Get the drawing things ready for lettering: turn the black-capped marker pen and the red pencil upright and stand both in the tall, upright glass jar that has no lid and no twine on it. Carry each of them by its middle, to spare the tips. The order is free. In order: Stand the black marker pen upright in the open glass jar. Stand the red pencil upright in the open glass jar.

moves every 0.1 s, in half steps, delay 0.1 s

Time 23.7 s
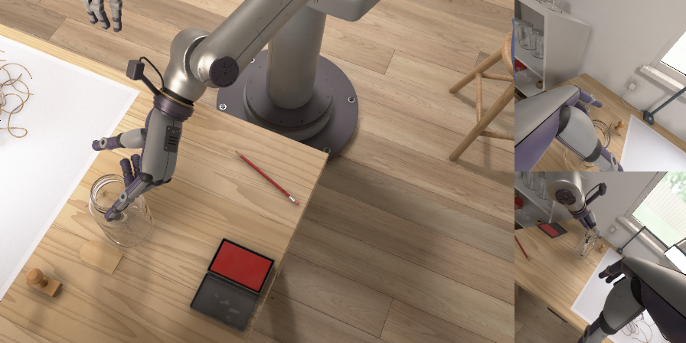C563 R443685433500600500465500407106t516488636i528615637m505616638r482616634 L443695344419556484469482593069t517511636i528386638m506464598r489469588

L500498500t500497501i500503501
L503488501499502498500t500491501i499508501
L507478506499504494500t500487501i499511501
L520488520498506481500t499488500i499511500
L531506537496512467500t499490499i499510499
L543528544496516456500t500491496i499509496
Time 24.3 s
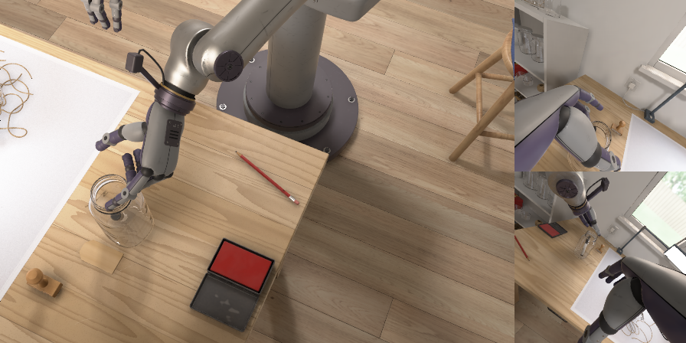C563 R443685433500600500465500406106t516488636i528615637m506616638r482616634 L446693346422561486471485594052t517499637i527397639m506464598r489469588

L552546545496518451500t501490489i499510488
L559556546497520449500t501487481i500513478
L562558543497520447500t500490484i499512481
L568556540495518448500t499490488i499511488
L572554536493518449500t499491494i499510496
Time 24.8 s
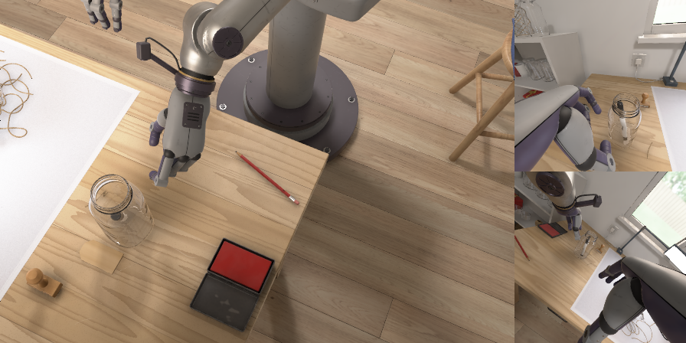C563 R443685433500600500465500406106t516488636i528615637m506616638r482616634 L460704357450586493482498598026t518482622i526415621m505464598r489469588

L575550533493520449500t500497498i500501498
L574546531493520449500t501496498i500502498m500501497r500501497
L577542527493522449500t500498499i500503500m500500501r500500501
L578542523491522449500t500499500i500503500m500500501r500499500
L580538518488522448500t500499500i500500501r500499502
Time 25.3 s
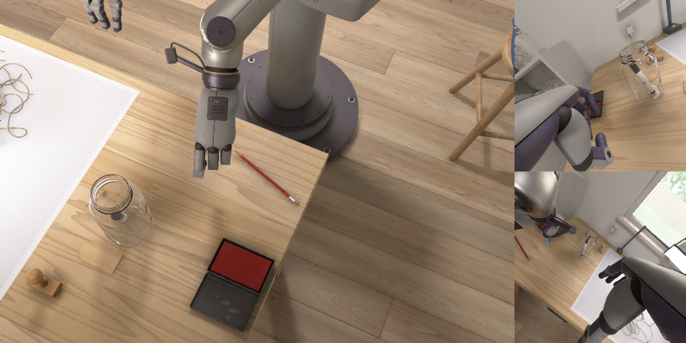C563 R443685433500600500465500407106t516488636i528615637m505616638r482616634 L482718366494599491503510600011t517472613i525424613m505464597r489470587

L576536515488522448500i500500501r500500501
L572542510487522451500t500497499i500502499m500501497r500501497
L561548506487522455500t500500499i500501500m500499500r500500499
L545556502489518465500t500501500m500499501r500500501
L526560500491512475500
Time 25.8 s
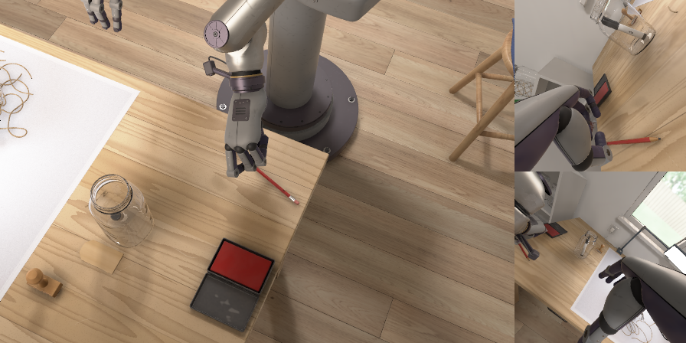C563 R443685433500600500465500407106t516488636i528615637m505616638r482616634 L504729369535591477530513595007t517470613i525427613m506464597r489470587

L511548500496506486500r500500501
L504530500
L502514499
hold
hold
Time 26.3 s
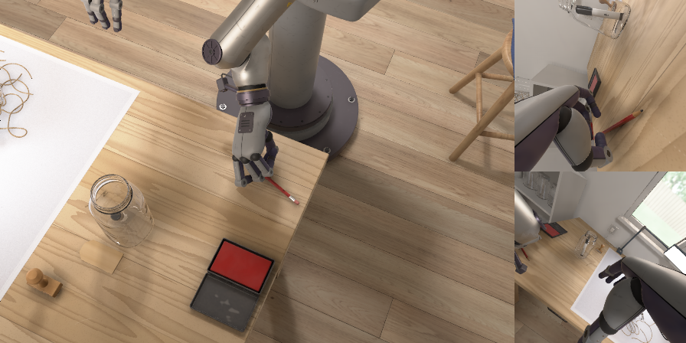C563 R443685433500600500465500407106t516488636i528615637m505616638r482616634 L510740369546583469539512591009t517471613i525427614m505463599r489469588

hold
L498502501
L499506503
L501508502
L500508500
L498510501
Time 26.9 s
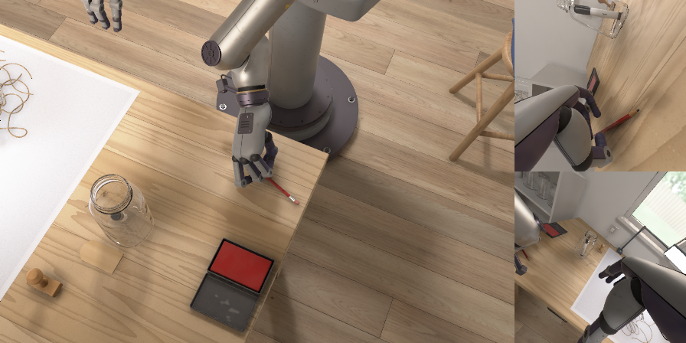C563 R443685433500600500465500407106t516488636i528615637m505616638r482616634 L510741369546583469539512591009t517471613i525427614m506463599r489469588

L499510503
L501508502
L501508502
L498510501
L498510501
